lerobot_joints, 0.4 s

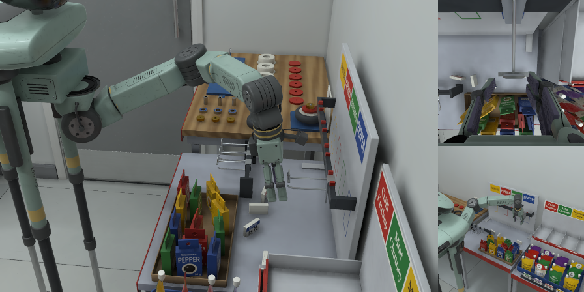R joints -21 113 86 80 78 93 -61, 790 -212 239, 19 1 -98, 0 -100 -1, 60. Torso joints 615. Base. Camera 767 -1146 918, -11 85 -52, 99 12 0
{"j1.pos": -20.6, "j2.pos": 113.3, "j3.pos": 85.8, "j4.pos": 80.0, "j5.pos": 77.7, "j6.pos": 93.1, "j7.pos": -61.1, "grip.pos": 50, "t1.pos": 614.8, "forward.pos": 0.0, "left.pos": 0.0, "turn_left.pos": 0.0}

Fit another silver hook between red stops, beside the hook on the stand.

{"j1.pos": -36.1, "j2.pos": 109.1, "j3.pos": 78.9, "j4.pos": 98.1, "j5.pos": 79.2, "j6.pos": 93.9, "j7.pos": -64.5, "grip.pos": 50, "t1.pos": 615.2, "forward.pos": -0.2, "left.pos": -0.1, "turn_left.pos": 0.0}
